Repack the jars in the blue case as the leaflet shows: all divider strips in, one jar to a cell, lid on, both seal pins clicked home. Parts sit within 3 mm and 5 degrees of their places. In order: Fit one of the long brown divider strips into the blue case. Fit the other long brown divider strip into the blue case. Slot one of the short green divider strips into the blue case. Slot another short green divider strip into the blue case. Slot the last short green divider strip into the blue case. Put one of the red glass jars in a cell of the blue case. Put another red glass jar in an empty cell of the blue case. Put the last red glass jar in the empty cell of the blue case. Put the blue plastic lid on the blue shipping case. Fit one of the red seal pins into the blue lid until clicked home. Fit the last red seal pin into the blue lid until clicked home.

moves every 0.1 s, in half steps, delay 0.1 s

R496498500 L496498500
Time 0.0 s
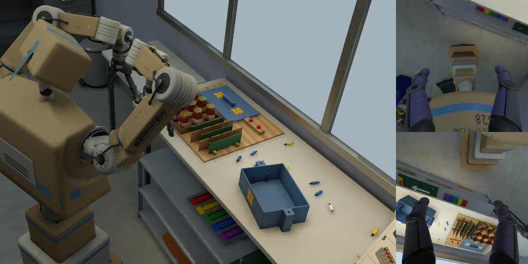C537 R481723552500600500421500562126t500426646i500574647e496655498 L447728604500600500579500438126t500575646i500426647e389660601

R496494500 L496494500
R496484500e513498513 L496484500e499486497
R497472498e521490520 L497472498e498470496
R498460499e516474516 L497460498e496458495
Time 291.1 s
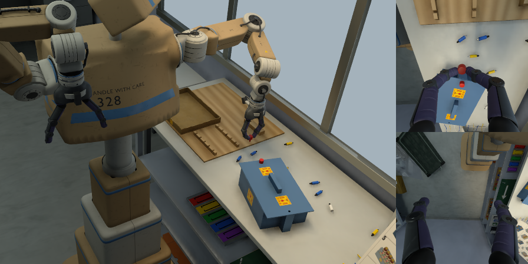C537 R436682482500600500585500553126t500426646i500574647e380616482 L573768600500600500585500553011t500514645i500486646e563675649

L505498390
L511498391
L520496393e542502391
L526496392e531496391
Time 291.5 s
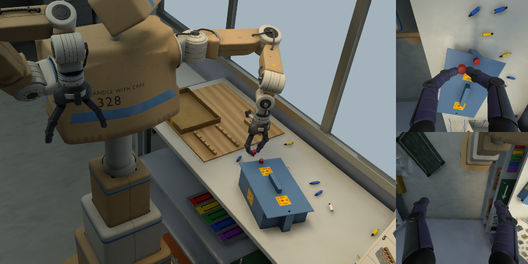C537 R436682482500600500585500553126t500426646i500574647e380616482 L575768577499600500585500553011t500514645i500486646e577677628

L535494396e522494395
L539496399
L546496402
L548496401
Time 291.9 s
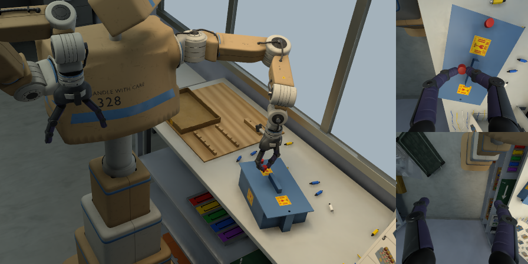C537 R436682482500600500585500553126t500426646i500574647e380616482 L584768555499600500584501553011t500514645i500486646e582676605

L550496399
L548498401
L548502401
L544510411e451514369
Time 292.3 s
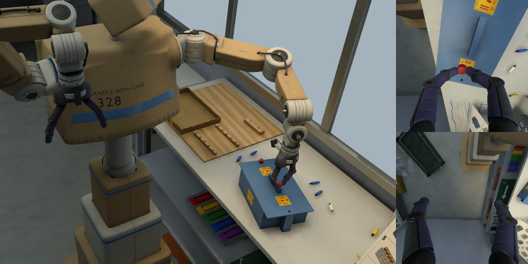C537 R436682482500600500585500553126t500426646i500574647e380615482 L596769532498600500584501554011t500514645i500486646e578677577

L536526429e438528376
L526534451e433546398
L513524477e454538438
hold
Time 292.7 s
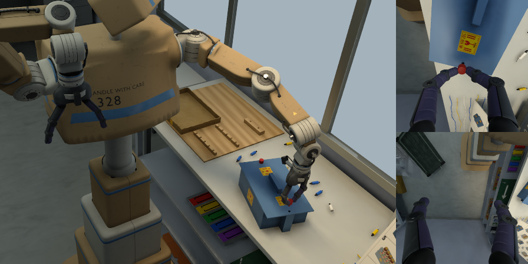C537 R435682481500600500585500553126t500426646i500574647e380615482 L602775520498600500584501553011t500514645i500486646e568682559

hold
L497498505
L495498503500500498500
hold
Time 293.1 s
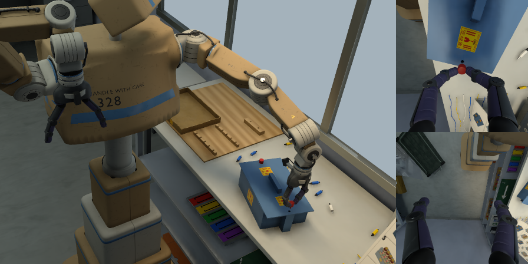C537 R435682482500600500585500553126t500426646i500574647e380615482 L602775519500600500585500553011t500514645i500486646e566684556

L497496505
L497498505
L495506507
L495516507
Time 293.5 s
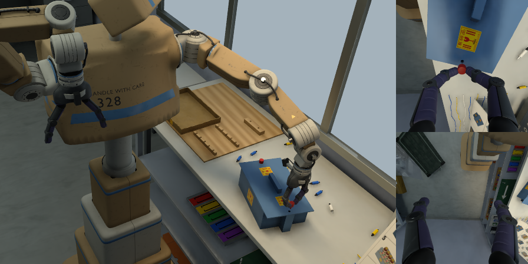C537 R435682482500600500585500553126t500426646i500574647e380615482 L602776520500600500585500553011t500514645i500486646e567684557

L497518507
L497516505
L497512503
L495510503
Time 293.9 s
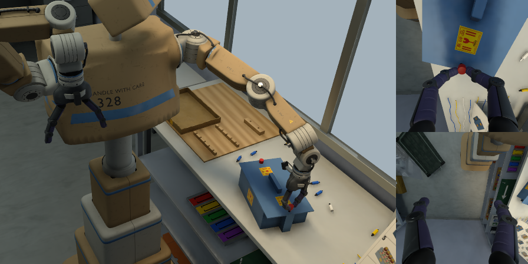C537 R435682482500600500585500553126t500426646i500574647e380615482 L603779520500600500585500553011t500514645i500486646e565687555

L495506505
hold
hold
hold
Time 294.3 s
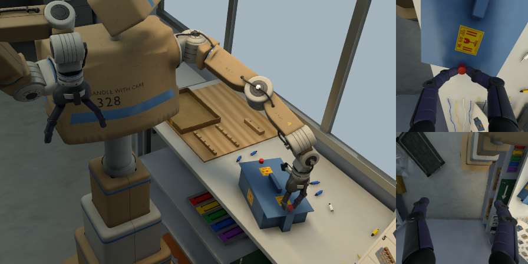C537 R435682482500600500585500553126t500426646i500574647e380615482 L603780520500600500585500553011t500514645i500486646e564689555

Lt500491496i500514495
Lt500501500i500501500
Lt500502500i500498500
Lt500504500i500496500
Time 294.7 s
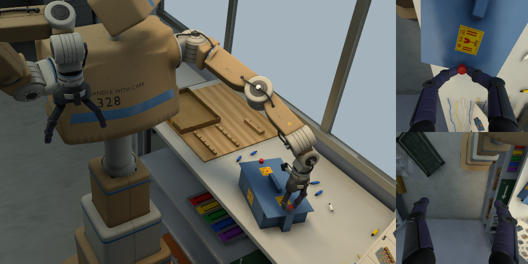C537 R435682482500600500585500553126t500426646i500574647e380615482 L603780520500600500585500553013t500516645i500486646e564689555

Li500496500
hold
Lt500502500i500497500
hold
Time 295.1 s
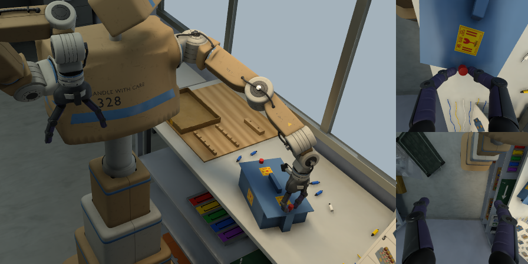C537 R435682482500600500585500553126t500426646i500574647e380615482 L603781520500600500585500553021t500519645i500481646e564689555

L495486505500498500500t500502501
L495472505i500498501
L495468505502500500500t500496501i500503501
Lt500495500
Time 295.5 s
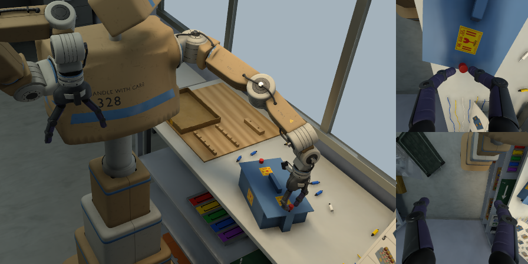C537 R436682482500600500585500553126t500426646i500574647e380615482 L603777520500600500584500554024t500520646i500480647e566686556

Lt500494500i500505500
L493496506t500494500i500506500
Lt500495500i500506500
Lt500495500i500505500
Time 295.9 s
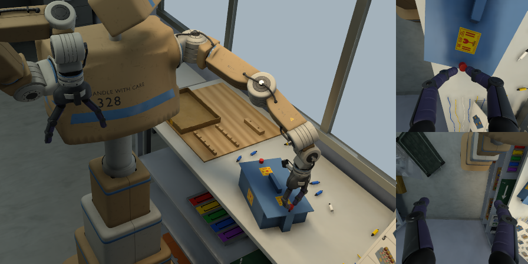C537 R435682482500600500585500553126t500426646i500574647e380615482 L603777520500600501584499554012t500514646i500485647e565686556

Lt500494500i500506500
Li500506500
Lt500494500i500506500
Lt500492496i500511494
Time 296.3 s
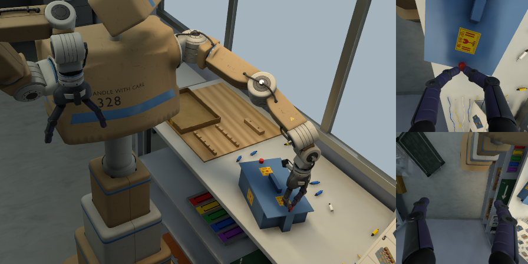C537 R435682482500600500585500553126t500426646i500574647e380615482 L603777520500600501584500554003t500509647i500489648e566686556

Lt500479487i500530481
Lt500473482i500538473
Lt500473482i500538473
Lt500472482i500539472
